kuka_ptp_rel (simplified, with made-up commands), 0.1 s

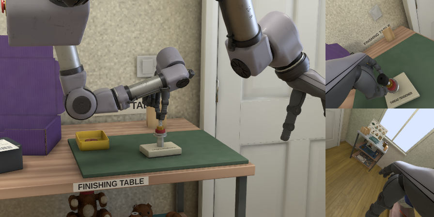R joints -45 118 120 16 -27 104, 487 -386 271, 0 0 -100, 100 0 0, 96, tips 15 -12 123, 26 105 124, 5 106 125, -16 106 122, -40 102 103. L joints 6 1 103 -39 -110 86, 390 388 153, -1 2 -100, 17 -98 -3, 21, tips 15 -21 125, 23 -71 126, 5 -44 74, -11 -40 66, -27 -38 59. Torso joints 787. Base. Camera -78 -1260 524, 27 94 -20, 96 -28 0

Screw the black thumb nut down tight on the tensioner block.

L: PTP_REL {A1 -0.18, A2 0.01, A3 0.22, A4 0.01, A5 0.30, A6 -0.37}
L: GRIP(18.4)
L: SET_thumb({thumb_x 0.4, thumb_y -3.5, thumb_z 0.0})
L: SET_index({index_x 0.4, index_y 2.7, index_z 0.0})
